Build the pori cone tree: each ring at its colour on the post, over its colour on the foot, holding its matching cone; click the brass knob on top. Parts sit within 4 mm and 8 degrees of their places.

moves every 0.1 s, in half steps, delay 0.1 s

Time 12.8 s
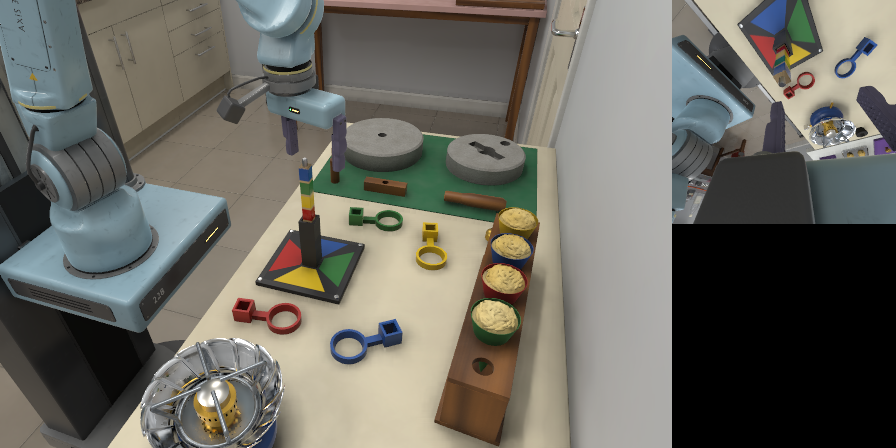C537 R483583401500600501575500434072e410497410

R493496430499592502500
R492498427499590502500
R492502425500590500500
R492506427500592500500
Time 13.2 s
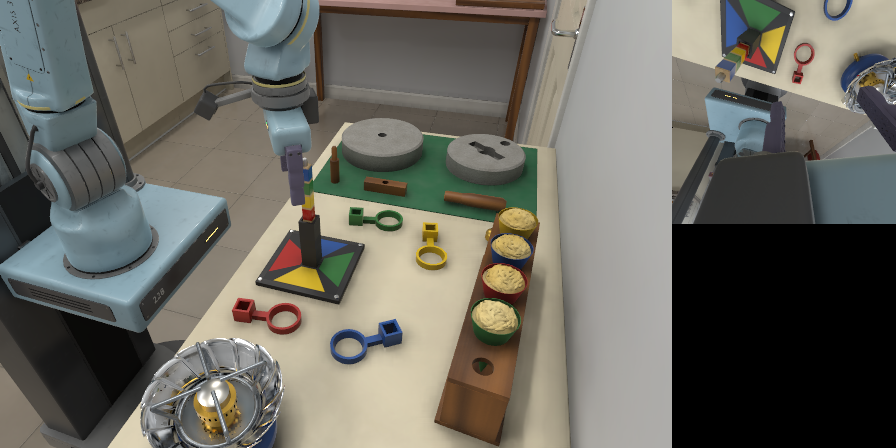C537 R482582385499600500514500401072e411497408

R494514437500590500500
R495522446500590500500
R495532455500592500500
R498540464500590500500
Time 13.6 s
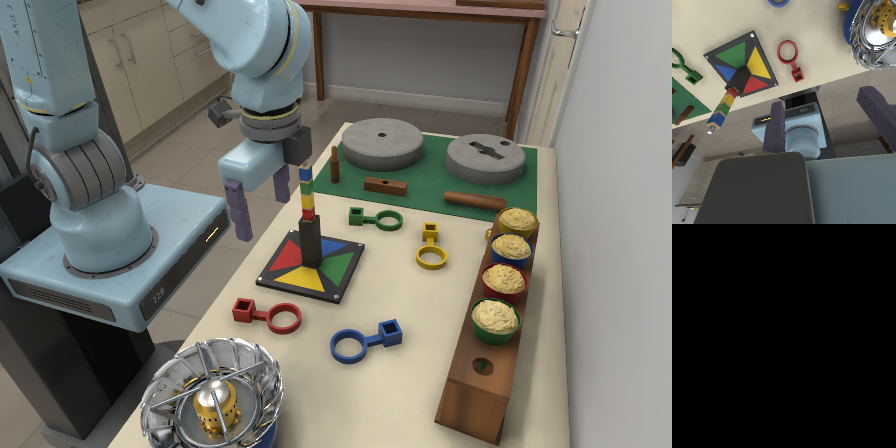C537 R480586371500600501448501415072e414498403

R498550473499592502500
R499558482499590502500
R499568491500592500500
R499574497500592500500
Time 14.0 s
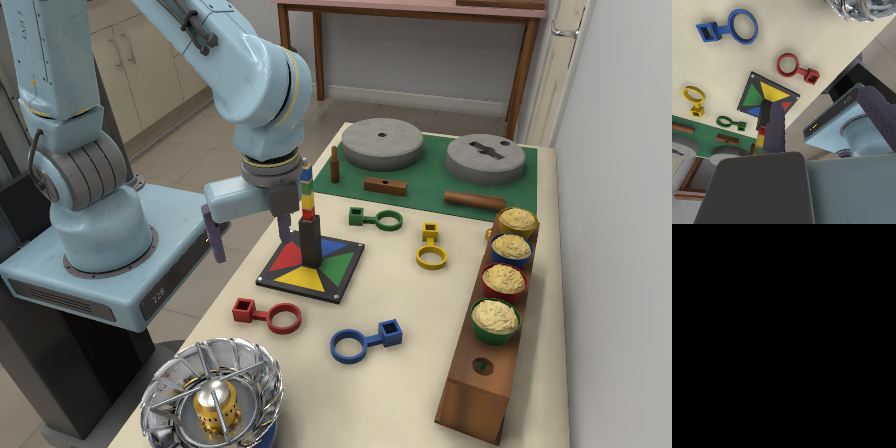C537 R480596366499600500408500460072e420500399

R500576500498592499500
R501574498498590499500
R500574500500592500500
R500574500500590500500
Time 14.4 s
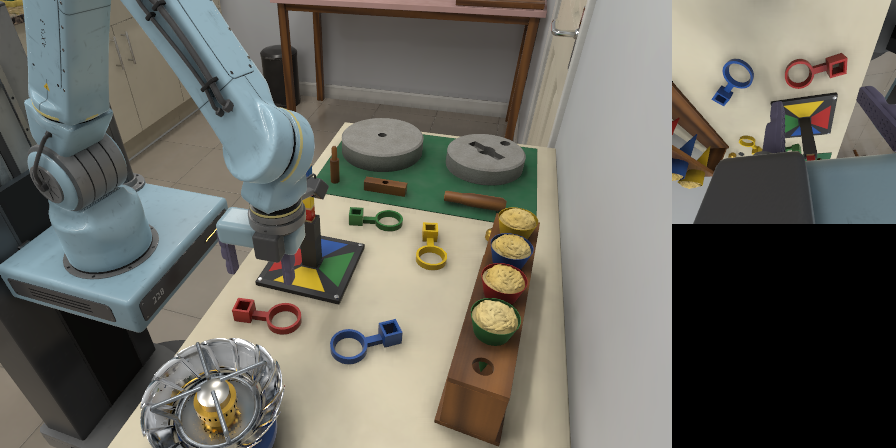C537 R480615366500600500407500537072e430504397

R500572500500586500500
R500566500501578498500e548528488
R500546500501556498500
R498526499500532500500
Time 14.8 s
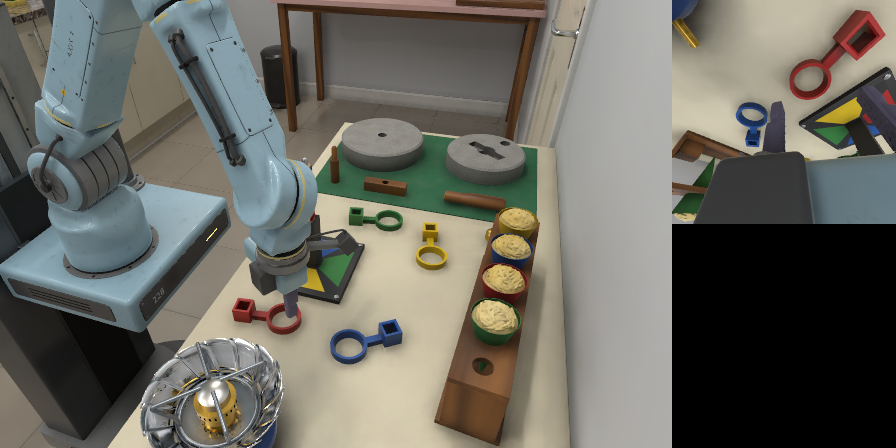C537 R480629366500600500441500581072e442511395

R500512500500516500500
R500506500500508500500
hold
hold
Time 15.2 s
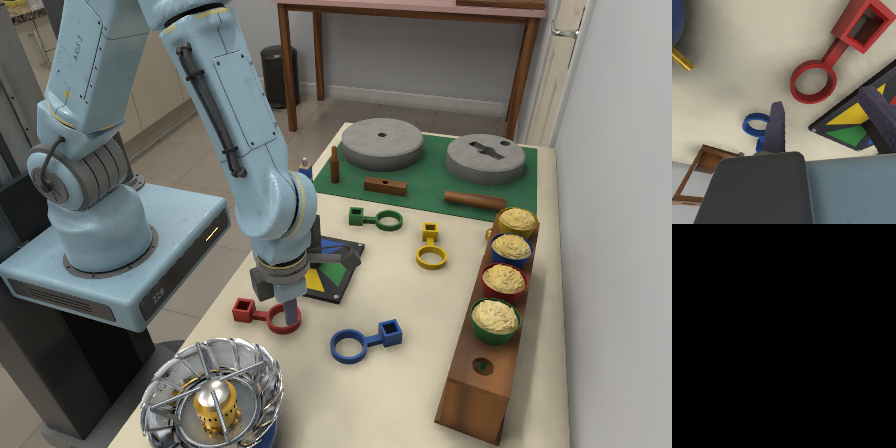C537 R480633366500600500456500590072e445513395

hold
R498518504500502500500
R497536507
R497542507500502500500
R497536503500502500487
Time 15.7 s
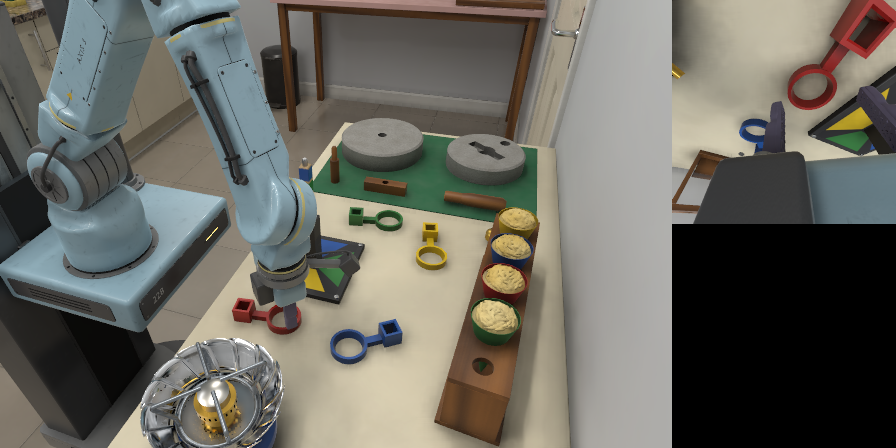C537 R480637367500600500456500590072e448515394

R497522501
R498508504
hold
hold
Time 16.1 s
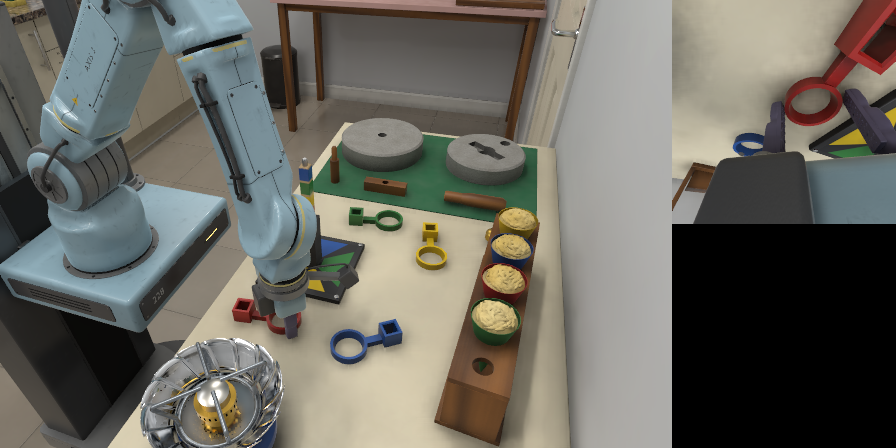C537 R479642368500600500457500590059e451517392

R500500500500500500490
hold
hold
hold
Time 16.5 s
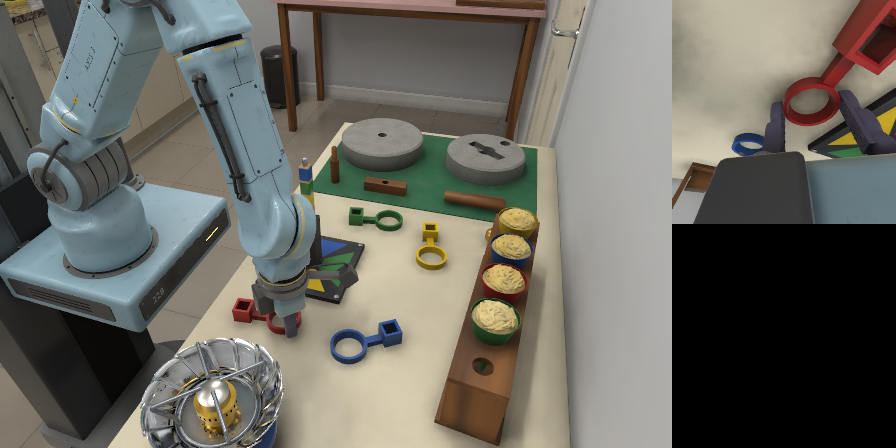C537 R479642368500600500457500590053e451517392

R500496500500500500495
R500484500
R500470500
R499462502
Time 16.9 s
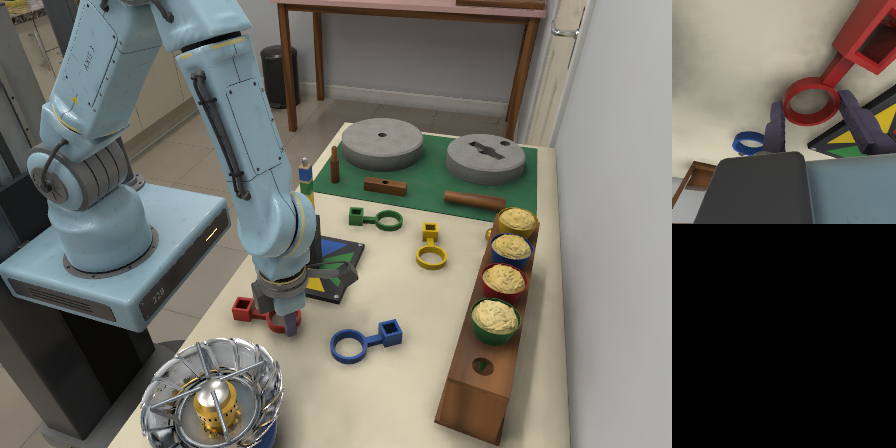C537 R479640368500600500457500590052e450516393

R500460500
R500476500
R500492500
hold
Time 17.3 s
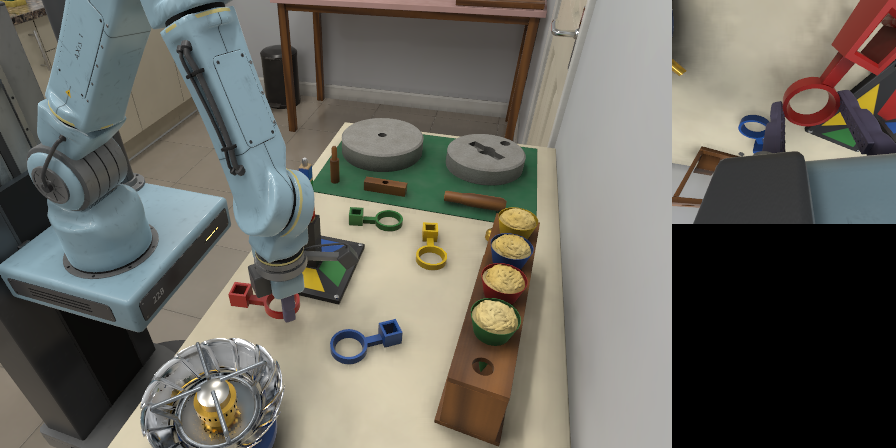C537 R479633368500600500457500590052e445512396

hold
R500484500500486500500
R500462500500468500500
R498428499500444500500
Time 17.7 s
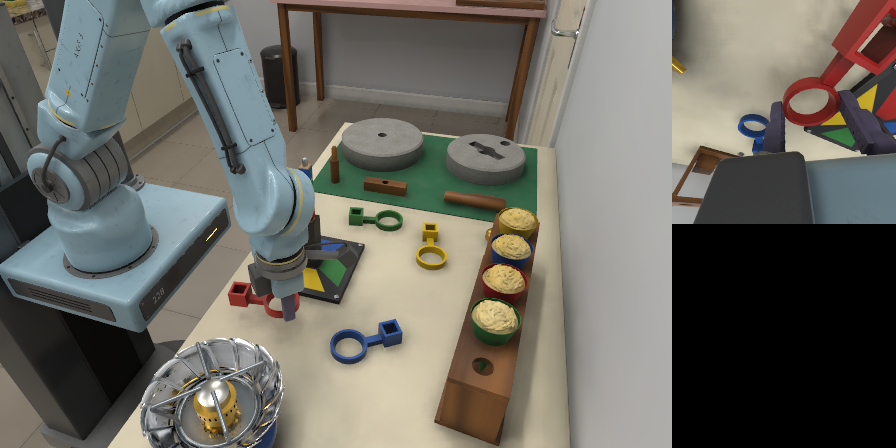C537 R479632368499600500453500589052e444512397

R500402500500424500500
R500388500500412500500
R499386502502410501500
R499390502502412501500
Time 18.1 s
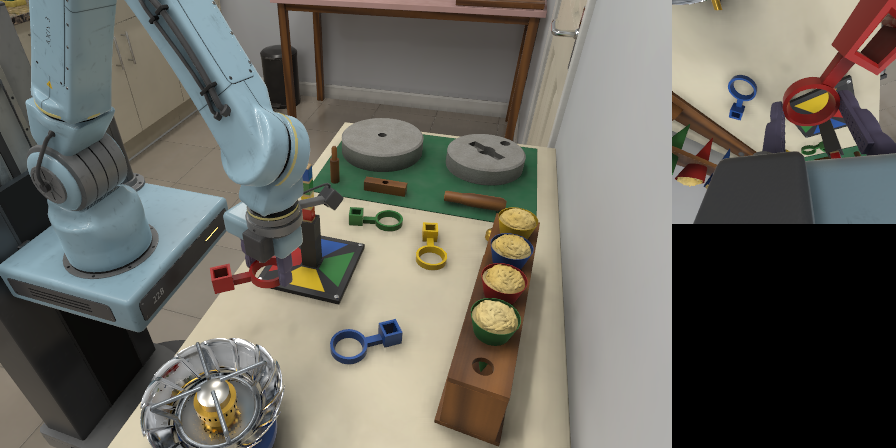C537 R479612368500600500415500552052e429503400

R499394502500414500500
R499400508500412500500
R497408523500410500500
R494424541500406500500
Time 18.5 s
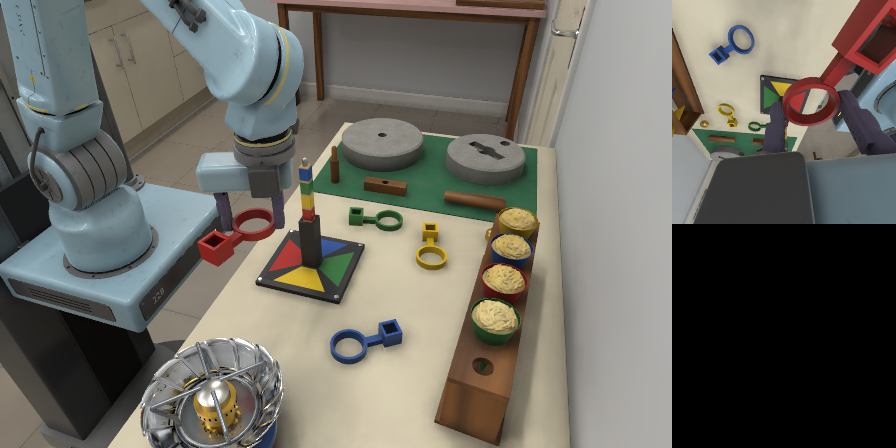C537 R479588368500600501401500488052e416498404

R489444563500404500500
R484464584500402500500
R480484604500402500500
R478496614500402500500
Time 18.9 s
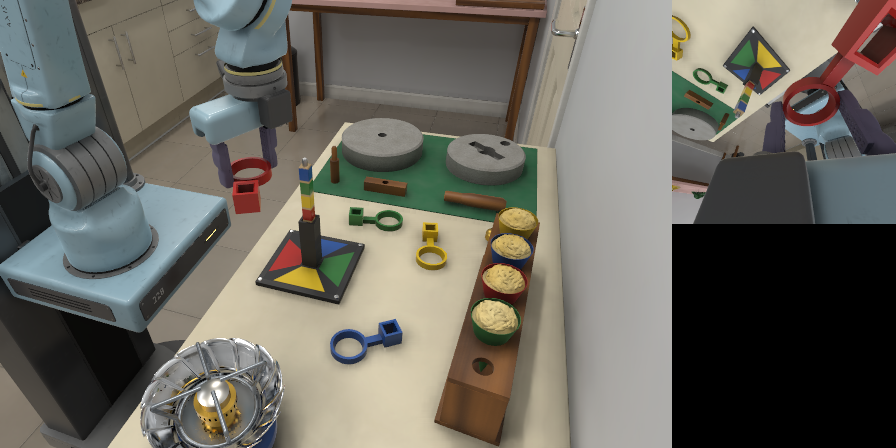C537 R476575382500600500433500426052e405496412

R477500618502404501500
R477502612502410501500
R481506596500422500500
R487510568501444498500
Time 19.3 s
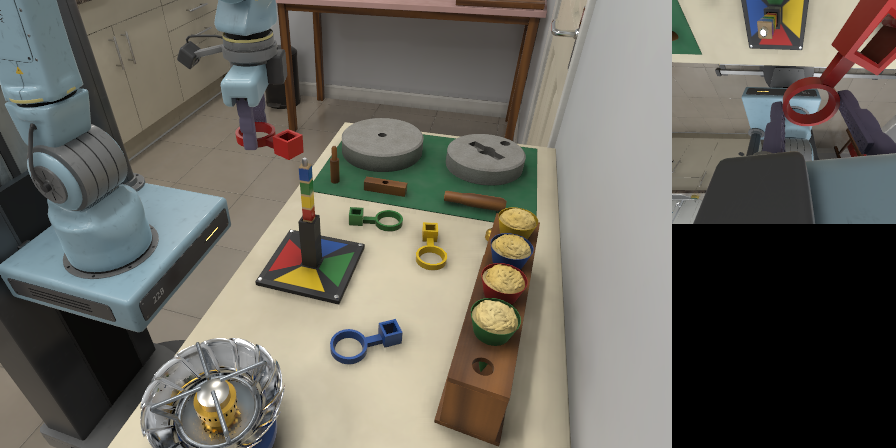C537 R471575407499600501500501400052e395495419

R492516540503468499500
R498516516502486501500
R500510506
R499504502
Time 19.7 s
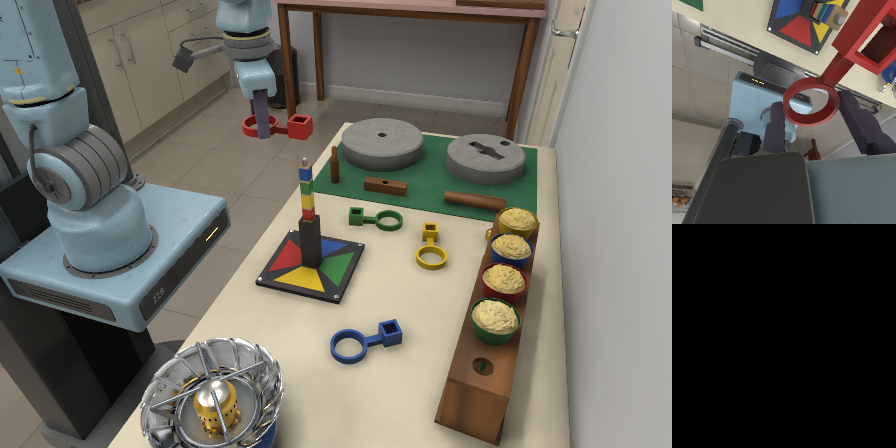C537 R469578417499600501529501404052e393494420

R500502500500500500500
hold
hold
hold
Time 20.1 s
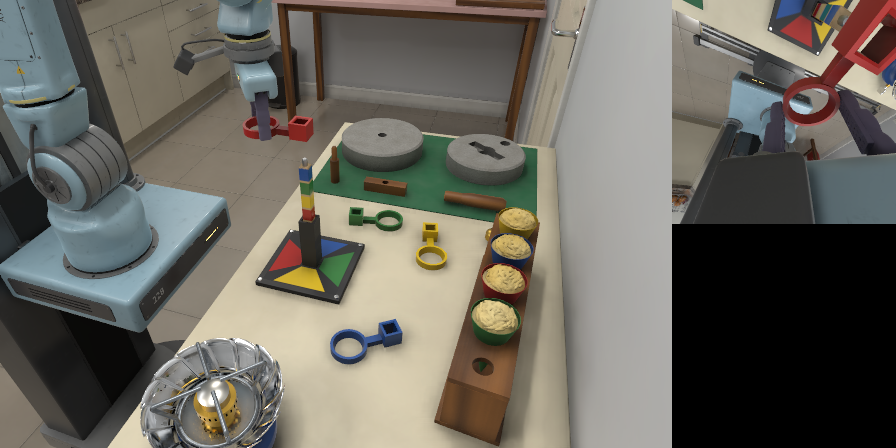C537 R469578417499600501529501404052e394494420

R503514499
R503532497498500499500
R503546497
R502552496
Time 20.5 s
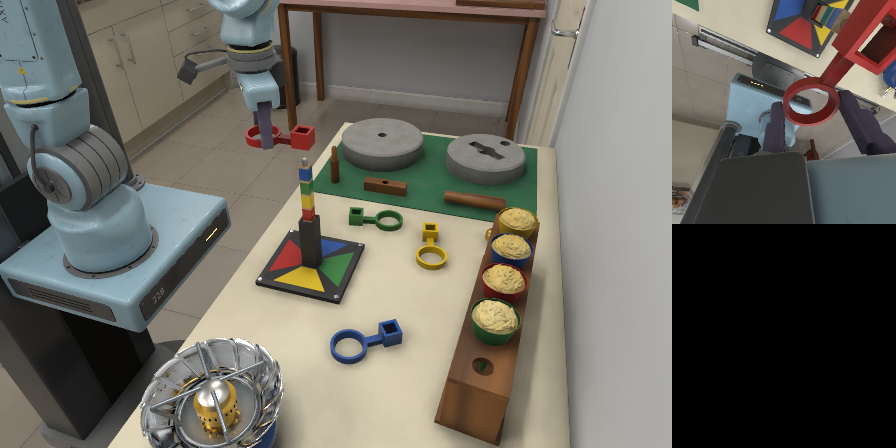C537 R469583417499600500529501404052e396495419

R501542498
R500530500
R500532500
R500544500
